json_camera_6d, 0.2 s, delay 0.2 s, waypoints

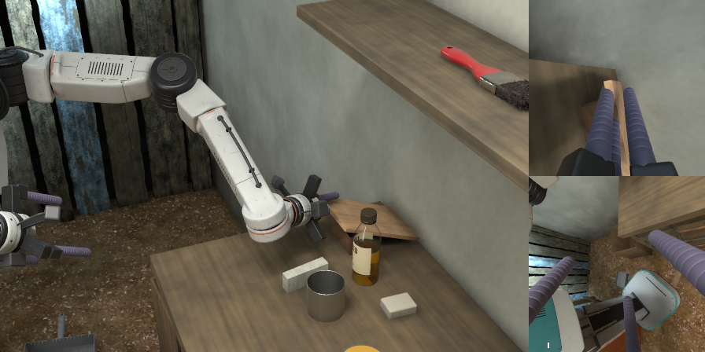R -366 110 1258, 39 14 91, 84 35 -41, 116. L 154 60 1617, 62 -10 78, 32 -88 -36, 18. Camera 964, -3 -86 -51
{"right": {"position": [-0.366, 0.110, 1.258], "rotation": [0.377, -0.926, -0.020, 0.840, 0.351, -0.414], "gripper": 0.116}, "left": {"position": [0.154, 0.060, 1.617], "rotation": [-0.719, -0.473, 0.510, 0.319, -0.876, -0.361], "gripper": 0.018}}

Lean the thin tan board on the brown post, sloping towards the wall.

{"right": {"position": [-0.365, 0.110, 1.258], "rotation": [0.377, -0.926, -0.020, 0.840, 0.352, -0.413], "gripper": 0.116}, "left": {"position": [0.155, 0.059, 1.618], "rotation": [-0.720, -0.476, 0.504, 0.322, -0.874, -0.365], "gripper": 0.054}}
